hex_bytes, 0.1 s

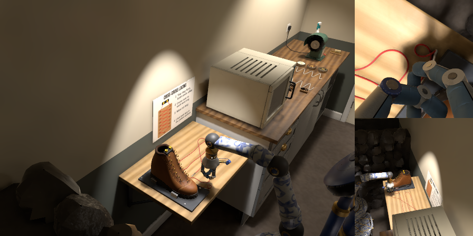R 228 1170 1241, 5 100 5, -61 7 -79, 13, tips 0 28 101, 6 3 146, -7 4 147. Base. Camera 2038, 3 54 84, 100 -5 0

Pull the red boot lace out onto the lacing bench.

801802863800800800ED38007FF7EC800800800800800800800800800
